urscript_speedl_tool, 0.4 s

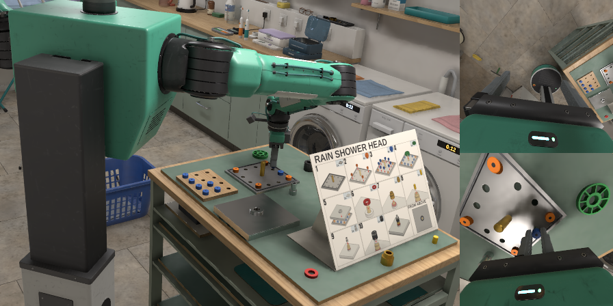R 206 787 1713, 0 100 0, 6 0 100, 18. L -407 431 1857, 0 100 0, 96 0 -27, 110. Base. Camera 837, 3 41 91, 100 -7 0

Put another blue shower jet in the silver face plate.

speedl(in_tool([0.001, -0.001, 0.018, 0.01, 0.00, 0.20]), a=5) # right
rq_move(255) # right
speedl(in_tool([0.000, 0.000, 0.000, 0.00, 0.00, 0.00]), a=5) # left
rq_move(0) # left
set_base([0.000, 0.000, 0.000])
